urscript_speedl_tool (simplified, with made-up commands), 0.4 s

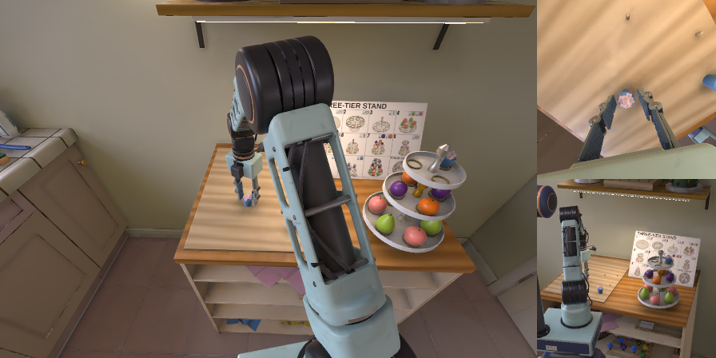R -73 571 538, 0 100 0, 87 1 -49, 49. Base. Camera 620, 0 67 74, 100 0 0

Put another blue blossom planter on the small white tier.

speedl(in_tool([0.000, 0.000, 0.001, 0.00, 0.00, 0.00]), a=5)
rq_move(204)
set_base([0.000, 0.000, 0.000])
